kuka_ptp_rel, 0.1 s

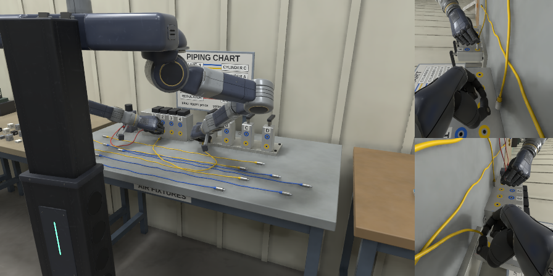R joints 53 71 -120 83 -20 -4 31, 592 -181 884, 75 -12 -65, 17 99 1, 0, tips 18 37 107, 20 51 108, 6 43 74, -10 40 66, -22 39 60. L joints 35 62 -103 57 -18 26 24, 639 59 886, 73 -26 -63, 17 96 -20, 0, tips 17 -39 107, 19 -52 109, 7 -43 74, -10 -40 66, -22 -39 60. Torso joints 646. Base. Camera -701 -522 1366, 92 23 -33, 24 -97 0

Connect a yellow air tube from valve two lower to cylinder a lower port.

R: PTP_REL {A1 -0.27, A2 0.06, A3 0.17, A4 -0.54, A5 0.11, A6 0.37, A7 0.06}
R: GRIP(0.4)
R: SET_thumb({thumb_x 1.1, thumb_y 7.7, thumb_z -5.7})
R: SET_index({index_x 1.3, index_y -6.9, index_z -6.0})
R: SET_middle({middle_x 0.1, middle_y -0.1, middle_z -2.1})
R: SET_ring({ring_x 0.0, ring_y 0.0, ring_z -2.3})
R: SET_little({little_x 0.1, little_y 0.0, little_z -1.1})
L: PTP_REL {A1 -0.49, A2 0.07, A3 0.27, A4 -0.80, A5 0.10, A6 0.42, A7 0.03}
L: GRIP(0.4)
L: SET_thumb({thumb_x 0.4, thumb_y 0.1, thumb_z -0.9})
L: SET_index({index_x 0.5, index_y 1.9, index_z -1.0})
L: SET_middle({middle_x 0.0, middle_y 0.0, middle_z -1.6})
L: SET_ring({ring_x 0.0, ring_y 0.0, ring_z -1.5})
L: SET_little({little_x 0.2, little_y 0.5, little_z -1.2})
